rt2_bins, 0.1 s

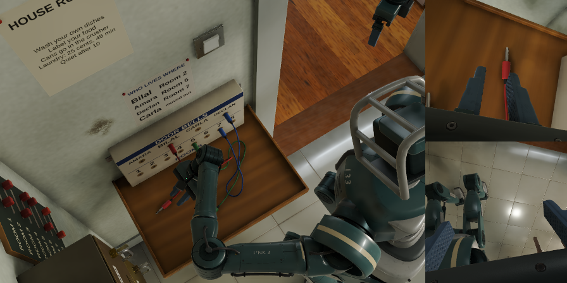R 247 -335 437, 0 0 -100, 0 -100 0, 110. L 524 295 97, 25 57 -78, 94 -34 6, 26. Base. Camera 108 535 1536, 28 -29 -92, -82 -57 -7

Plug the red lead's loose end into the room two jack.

0 128 128 128 128 128 128 0 129 127 123 129 127 134 194 128 128 128
